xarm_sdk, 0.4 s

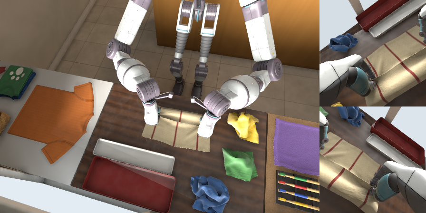R 695 -75 829, -46 -1 -89, 89 0 -46, 0, tips 21 55 151, 31 69 155, 6 67 153. L 695 178 827, -45 0 -89, -89 -1 45, 0, tips 22 -55 150, 31 -71 154, 6 -66 152. Base. Camera 1101 118 1812, -42 -17 -89, -26 96 -7
right.set_servo_cartesian([695.4, -75.1, 828.8, -152.6, 0.3, 90.4])
right.set_gripper_position(0)
right.move_thumb(20.7, 55.0, 151.1)
right.move_index(31.4, 68.8, 154.5)
right.move_middle(6.0, 66.8, 152.6)
left.set_servo_cartesian([694.9, 177.8, 826.7, 153.3, 0.4, -89.3])
left.set_gripper_position(0)
left.move_thumb(21.7, -55.2, 149.7)
left.move_index(30.8, -71.1, 153.8)
left.move_middle(6.1, -66.5, 152.0)
base.move(0.0, 0.0, 0.0)

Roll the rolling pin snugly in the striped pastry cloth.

right.set_servo_cartesian([699.5, -74.6, 828.6, -154.4, 0.0, 90.4])
right.set_gripper_position(230)
right.move_thumb(21.8, 30.1, 153.2)
right.move_index(29.3, 84.8, 154.5)
right.move_middle(5.9, 84.4, 154.4)
left.set_servo_cartesian([698.8, 178.5, 826.6, 155.1, 0.6, -89.3])
left.set_gripper_position(231)
left.move_thumb(21.9, -29.9, 153.7)
left.move_index(29.6, -84.5, 154.4)
left.move_middle(6.0, -84.5, 154.4)
base.move(0.2, 0.0, 0.0)
